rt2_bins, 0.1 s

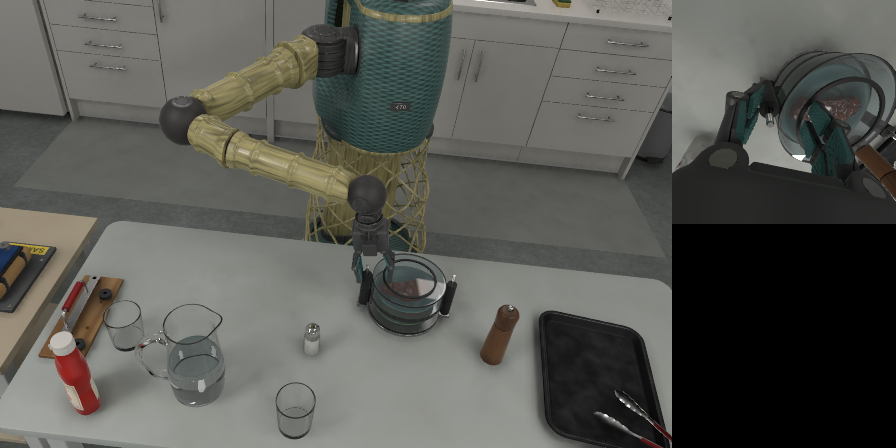R 712 -170 121, 5 18 -98, 26 95 18, 59. Base. Camera 1621 -478 1071, -74 16 -65, 16 99 7

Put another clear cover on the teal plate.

0 128 128 128 128 128 128 95 128 128 128
